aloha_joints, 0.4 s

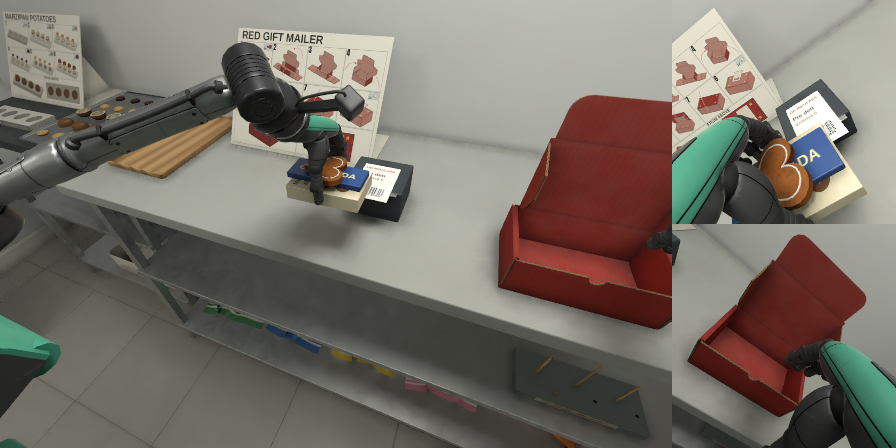R joints 63 78 -49 142 53 -78 62, 428 -214 1043, 15 0 -99, 99 0 15, 96, tips 15 -12 123, 21 106 124, 4 106 125, -13 107 122, -28 103 103. L joints 72 65 -59 118 58 -74 53, 519 217 1020, 4 -9 -100, -100 -1 -4, 79, tips 16 2 125, 21 -92 125, 4 -92 125, -13 -92 121, -28 -88 110. Torso joints 267. Base. Head 22 38. Camera 123 36 1326, 66 29 -69, 37 -93 -3
[1.257, 1.129, -1.035, 2.066, 1.009, -1.293, 0.930, 0.82, 0.016, 0.002, 0.125, 0.021, -0.092, 0.125, 0.004, -0.092, 0.125, -0.013, -0.092, 0.121, -0.028, -0.088, 0.110, 1.108, 1.366, -0.863, 2.482, 0.927, -1.365, 1.088, 1.00, 0.015, -0.012, 0.123, 0.021, 0.106, 0.124, 0.004, 0.106, 0.125, -0.013, 0.107, 0.122, -0.028, 0.103, 0.103, 0.267, 0.000, 0.000, 0.000, 0.383, 0.665]

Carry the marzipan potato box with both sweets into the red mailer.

[1.256, 1.133, -1.034, 2.063, 1.012, -1.289, 0.926, 0.67, 0.016, -0.025, 0.125, 0.021, -0.077, 0.125, 0.004, -0.085, 0.125, -0.012, -0.088, 0.121, -0.028, -0.089, 0.109, 1.110, 1.356, -0.864, 2.480, 0.923, -1.374, 1.088, 1.00, 0.015, -0.012, 0.123, 0.021, 0.105, 0.124, 0.004, 0.106, 0.125, -0.013, 0.107, 0.122, -0.028, 0.104, 0.102, 0.267, -0.007, -0.096, 0.000, 0.382, 0.665]
